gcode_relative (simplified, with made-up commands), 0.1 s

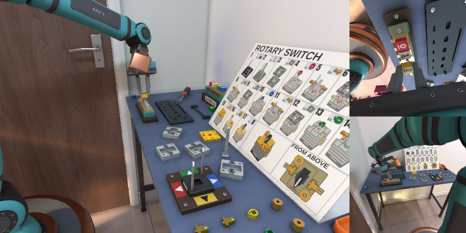R 518 302 867, 4 -30 -95, 99 13 0, 23. Camera 488 -516 1119, 17 90 -40, 98 -19 0

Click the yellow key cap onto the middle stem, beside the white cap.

G91 G1 X0.0 Y0.0 Z-7.0 A0.0 B0.0 C0.0 S12.0
